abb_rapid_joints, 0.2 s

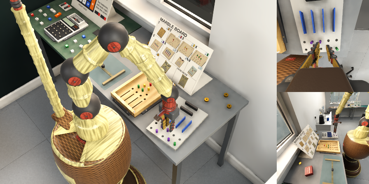R joints 39 -2 39 117 3 25 -43, 328 -232 83, 1 2 -100, 3 -100 -2, 25. Torso joints 160. Camera -386 -840 1499, 42 48 -77, 71 -70 -5
MoveAbsJ [38.9,-1.9,39.3,117.4,2.8,25.1,-42.9], vmax, fine, tool0;
g_MoveTo 24.8;
Set_torso [160.3];

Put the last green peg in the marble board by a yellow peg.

MoveAbsJ [45.3,0.2,38.9,114.9,0.4,25.7,-48.2], vmax, fine, tool0;
